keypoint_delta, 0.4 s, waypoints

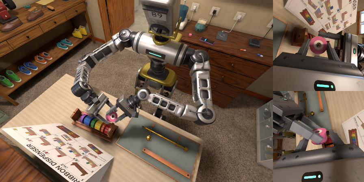R -130 634 297, 63 71 -33, -46 1 -89, 70. L -119 632 293, -78 53 -33, -62 -71 33, 55. Base. Camera 799, 1 81 59, 100 -1 0

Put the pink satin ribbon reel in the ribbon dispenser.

R502504499500500500500500500 L500500499506505498495493504 B500500500
